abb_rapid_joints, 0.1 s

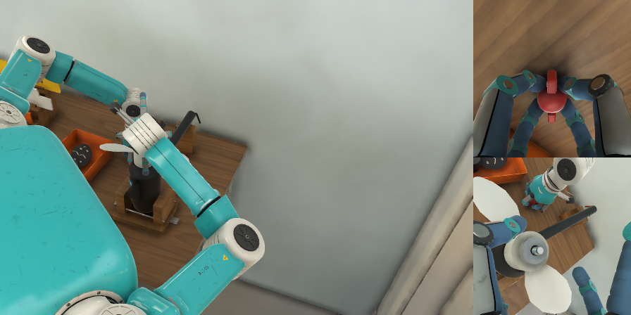R joints 78 -2 -55 97 -138 74 -51, 355 240 1074, 34 69 -64, 90 -44 0, 69, tips 0 -41 123, 95 0 110, 0 41 123, -92 0 112. L joints 56 75 -82 94 -95 61 -18, 426 441 797, -1 0 -100, 65 -76 -1, 21, tips 0 16 122, 17 0 122, 0 -18 122, -18 0 122. Torso joints 459. Base. Camera -68 -611 1877, 48 56 -67, 81 -57 10
T_ROB_R: MoveAbsJ [77.6,-1.7,-55.3,97.3,-138.4,74.0,-50.6], vmax, fine, tool0;
T_ROB_R: g_MoveTo 68.8;
T_ROB_R: Set_thumb [0.0,-40.9,122.7];
T_ROB_R: Set_index [94.6,0.0,110.1];
T_ROB_R: Set_middle [0.0,41.3,122.7];
T_ROB_R: Set_ring [-92.0,0.0,112.2];
T_ROB_L: MoveAbsJ [56.0,75.0,-81.5,93.9,-95.0,60.5,-17.6], vmax, fine, tool0;
T_ROB_L: g_MoveTo 20.6;
T_ROB_L: Set_thumb [0.0,16.2,121.8];
T_ROB_L: Set_index [16.6,0.0,121.8];
T_ROB_L: Set_middle [0.0,-17.8,122.3];
T_ROB_L: Set_ring [-17.5,0.0,121.8];
Set_torso [458.9];
Set_base [0.0,0.0,0.0];

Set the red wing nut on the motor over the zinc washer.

T_ROB_R: MoveAbsJ [75.7,3.5,-53.2,104.8,-138.0,77.3,-49.5], vmax, fine, tool0;
T_ROB_R: g_MoveTo 69.4;
T_ROB_R: Set_thumb [0.0,-41.1,122.7];
T_ROB_R: Set_index [96.6,0.0,108.1];
T_ROB_R: Set_middle [0.0,41.8,122.6];
T_ROB_R: Set_ring [-96.0,0.0,108.2];
T_ROB_L: MoveAbsJ [57.5,76.8,-80.8,95.9,-93.8,62.4,-17.4], vmax, fine, tool0;
T_ROB_L: g_MoveTo 5.6;
T_ROB_L: Set_thumb [0.0,-8.4,104.8];
T_ROB_L: Set_index [-16.2,0.0,96.6];
T_ROB_L: Set_middle [0.0,17.1,95.3];
T_ROB_L: Set_ring [16.2,0.0,96.5];
